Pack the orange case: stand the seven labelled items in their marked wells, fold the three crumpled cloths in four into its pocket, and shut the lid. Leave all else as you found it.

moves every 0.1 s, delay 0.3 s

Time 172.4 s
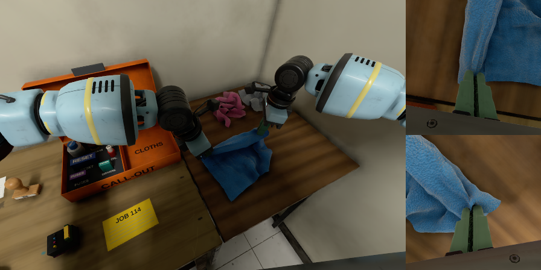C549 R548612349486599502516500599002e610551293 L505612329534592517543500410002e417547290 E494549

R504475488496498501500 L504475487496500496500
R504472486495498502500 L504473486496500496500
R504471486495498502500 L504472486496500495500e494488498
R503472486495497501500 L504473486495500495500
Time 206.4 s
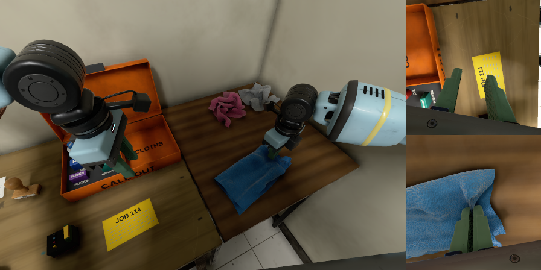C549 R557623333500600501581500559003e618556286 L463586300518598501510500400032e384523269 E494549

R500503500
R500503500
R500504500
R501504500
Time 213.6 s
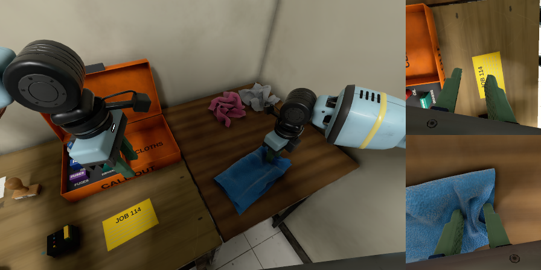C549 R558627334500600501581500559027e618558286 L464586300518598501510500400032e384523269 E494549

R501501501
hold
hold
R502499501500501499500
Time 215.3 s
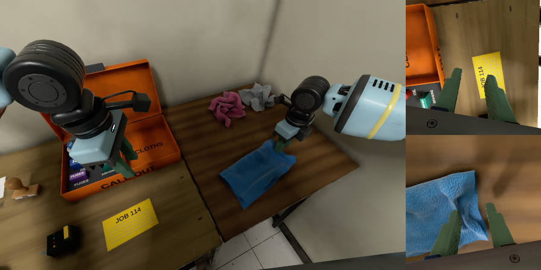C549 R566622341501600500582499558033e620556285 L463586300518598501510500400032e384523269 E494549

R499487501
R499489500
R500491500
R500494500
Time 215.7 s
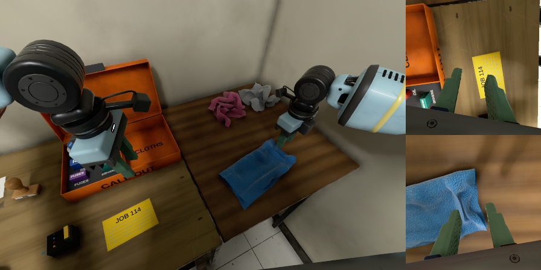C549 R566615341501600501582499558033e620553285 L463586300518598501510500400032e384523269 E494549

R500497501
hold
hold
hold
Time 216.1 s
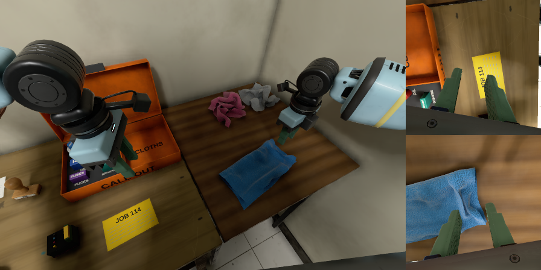C549 R566611341501600500581499558033e620552285 L463586300518598501510500400032e384523269 E494549

B500500495
B500500481
B500500463
B500500449
B500500444
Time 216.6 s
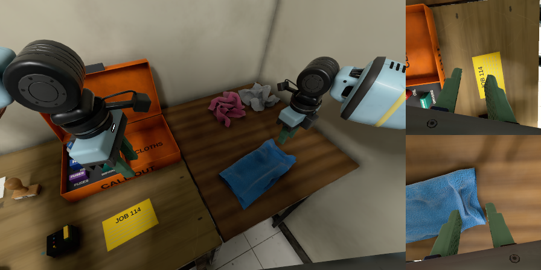C549 R566611341501600500581499558033e620552285 L464586300518598501510500400032e384523269 E494549

B500500447
B500500458
B500500476
R499500500499500500500
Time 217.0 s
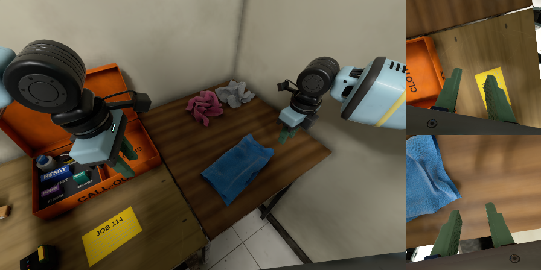C549 R566611341501600500582499558033e620552285 L464586300518598501510500400032e384523269 E494549

hold
hold
hold
hold
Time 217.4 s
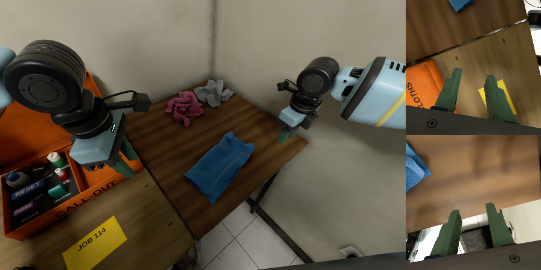C549 R566611341501600500581500558033e620552285 L463586300517598501510500400032e384523269 E494549

R495500497501499501500 L506503505500503500503
R489501494502498502500 L512506511500506499500
R484502491503497503500 L519509517500510499500
R480502489504497504500 L525511521500513499500
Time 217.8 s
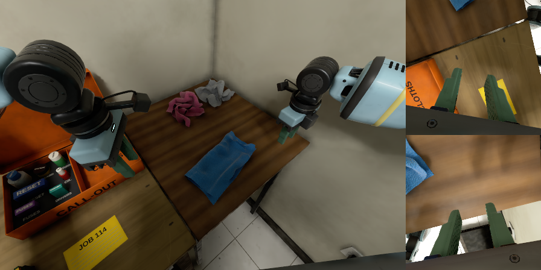C549 R566611341501600500581500558033e620552285 L463586300518598501510500400032e384523269 E494549

R478502487504496504500 L527512523500514499500
R477502487504496504500 L527513523500514498500e529509521
R476502487505496504500 L526513523500515498500
R477502487505496504500 L526513523500514498500
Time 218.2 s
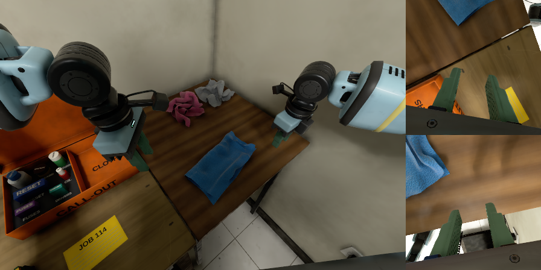C549 R559611337496600504579500561033e621553285 L471589307519598499496499400035e392526276 E494549

R477502487504496504500 L527513523500514499500
R477501488504496504500 L527512523500514499500
R477501488504496504500e498501502 L526512523500514498500
R478502487504496504500 L526513523500513498500
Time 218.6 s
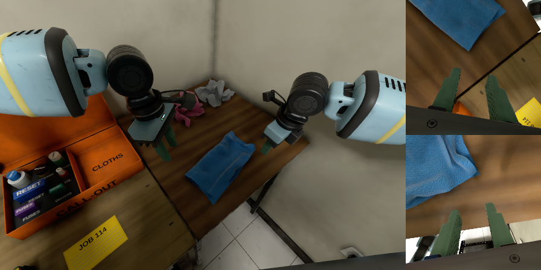C549 R549612332490599511575500566033e621555284 L483595317520598494474499403035e405531285 E494549

R478503488504496504500 L525516521500513499500
R479506489504496504500 L525520519500512499500e538515508
R480508491503497504500 L523524516500512499500e536516505
R482509493503497504500 L520526513500511499500e534519503
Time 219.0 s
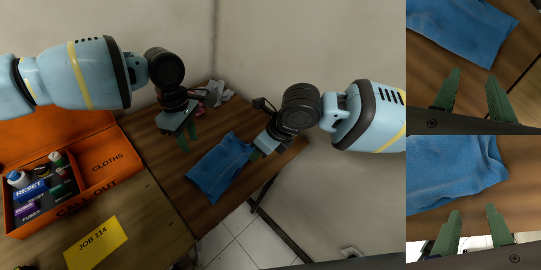C549 R540613326484597516571500570033e619556285 L494601328520597489454499411035e420538291 E494549

R485510494503497503500 L517527510500509499500e530520501
R488509496502497502500 L514524508500507499500
R491507497501498502500 L510518505500505499500
R494505498501499502500 L507512503501503499500
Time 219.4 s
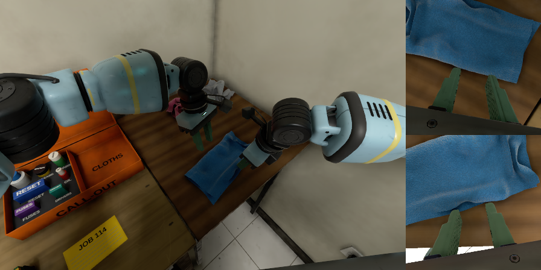C549 R531616322478595520568500574033e617559286 L504611335519597484439499421035e436546294 E494549

L504507502501502500500
hold
hold
hold
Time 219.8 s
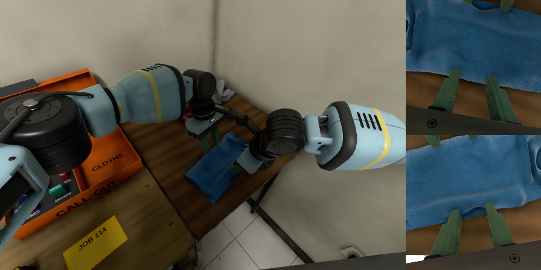C549 R527619321474594522565500576033e616562287 L509619337519596482433500426035e445552293 E494549

hold
R500503500 L500502500
R500506500500499500500 L500505500
R499509500500498499500 L500509500
R499511500500498499500 L500511500
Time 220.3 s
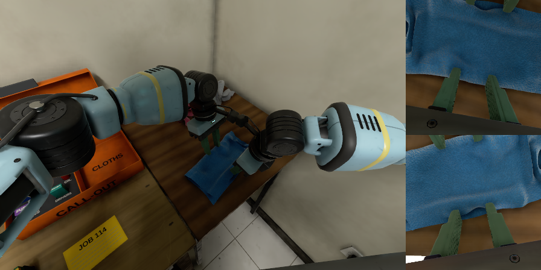C549 R527619321474594522565500576033e616562287 L509619337519597483432500427035e446552293 E494549

R499509500500498500500 L500509500500499500500
R500505500 L501505500
R500502500
L500501499
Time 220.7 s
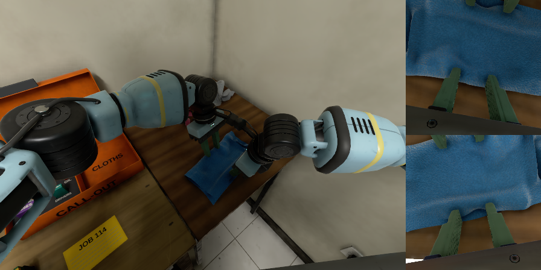C549 R526623321474594522564500577033e615564287 L509623337519597483432500427035e447555293 E494549

hold
hold
hold
hold
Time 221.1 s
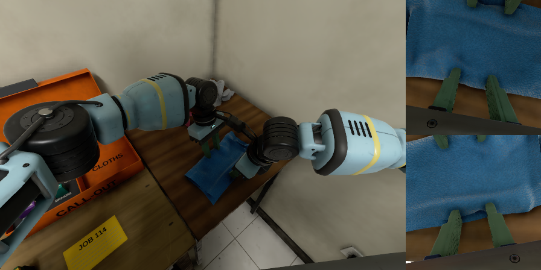C549 R526624321474594521563500578033e615564287 L509624337519597483433500426035e447555293 E494549

L500502500
L500503500
L500504500
L500503500500500500497
L500503500500500500509
L500503501
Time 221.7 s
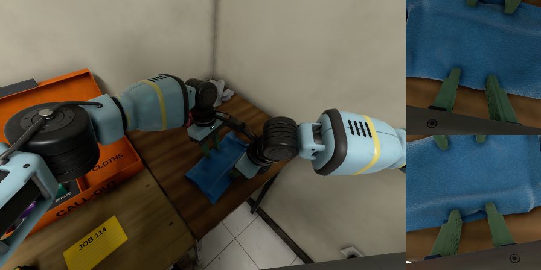C549 R526624321474594521563500578033e615564287 L509625337519597483433500426035e447556293 E494549

L500504500
L500504500
L500500500
hold
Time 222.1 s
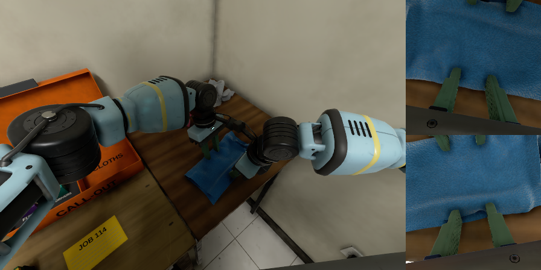C549 R526624321474594521563500578033e615564287 L509626337519597483433500426034e447557292 E494549

hold
hold
hold
hold
hold
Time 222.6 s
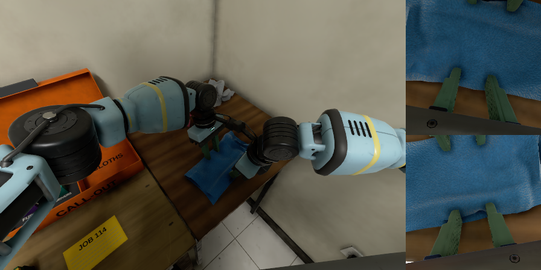C549 R526624321474594521563500578033e615564287 L509626337519597483433500426034e447557292 E494549

R500501500
R500503500
R500504500
R500503500
R500503500
R500504500
R500504500
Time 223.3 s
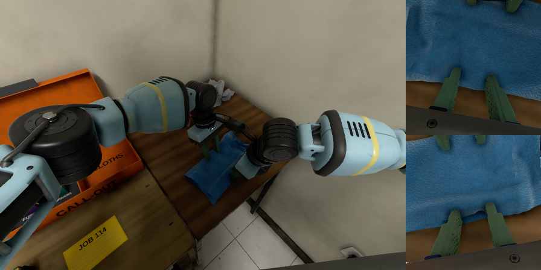C549 R526625321474594521563500578033e615565287 L509627337519597483433500426034e447557292 E494549

R500500500
hold
hold
hold
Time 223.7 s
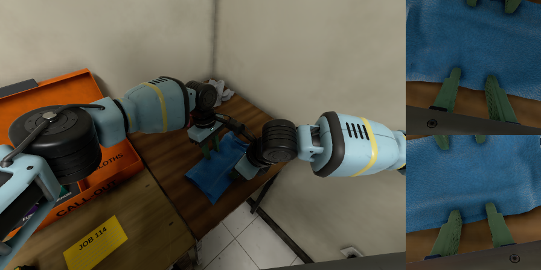C549 R526626321474594522563500578033e615565287 L509627338519597483433500426034e448557293 E494549

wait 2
R500501500500500500493 L500500500500500500493
R500502500 L500502500
R499502500 L500503500
R499503500
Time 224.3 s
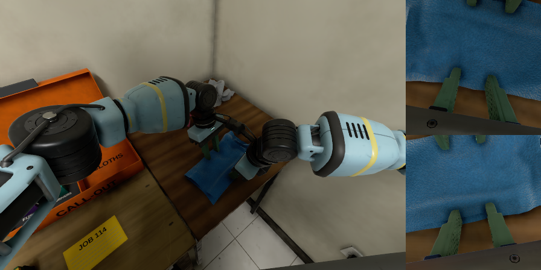C549 R526626321474594521563500578033e615565286 L509626337519597483433500426034e447557292 E494549

R499503500499500500493 L501503500500500500493
R500503500
L500504499
hold
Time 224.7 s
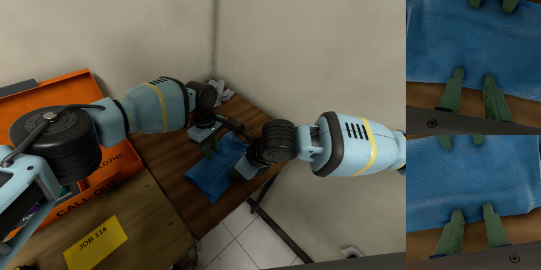C549 R526626321474594522563499578027e615566287 L509627338519597483433500426027e448557293 E494549

R500504500500500500494 L500504499499500500494
hold
L500503500
hold
